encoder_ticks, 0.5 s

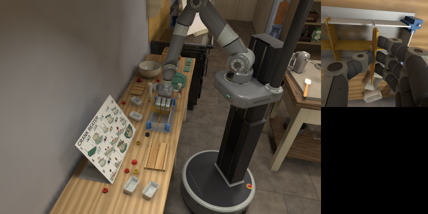R joints 53 42 19 128 -32 10 -74, 426 -210 118, 14 7 -99, 46 88 13, 0, tips 0 -11 175, 30 10 178, 0 9 178, -30 9 178. Torso joints 931. Base. Camera 847 910 1036, -27 -75 -61, -94 33 1
2649,2525,2266,3504,1678,2166,1210,0,0,-11,175,30,10,178,0,9,178,-30,9,178,931,0,0,2048

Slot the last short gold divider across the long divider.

2642,2535,2258,3501,1678,2161,1213,0,0,9,164,30,-1,173,0,-1,173,-30,-4,172,931,0,0,2048
